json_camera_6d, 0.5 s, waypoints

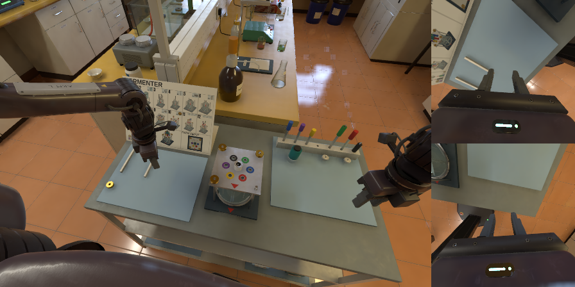R 378 146 498, 0 63 78, 100 -5 4, 34. L -217 60 719, 1 63 78, 29 74 -60, 41. Base. Camera 752, 0 -63 -78
{"right": {"position": [0.378, 0.146, 0.498], "rotation": [-0.067, -0.778, 0.625, 0.998, -0.055, 0.039], "gripper": 0.034}, "left": {"position": [-0.217, 0.060, 0.719], "rotation": [0.958, -0.228, 0.175, 0.287, 0.743, -0.605], "gripper": 0.041}, "base": [0.000, 0.000, 0.000]}

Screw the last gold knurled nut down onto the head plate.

{"right": {"position": [0.377, 0.146, 0.499], "rotation": [-0.067, -0.778, 0.625, 0.998, -0.055, 0.039], "gripper": 0.034}, "left": {"position": [-0.325, 0.094, 0.739], "rotation": [0.567, -0.643, 0.515, 0.824, 0.440, -0.357], "gripper": 0.045}, "base": [0.000, 0.000, 0.000]}
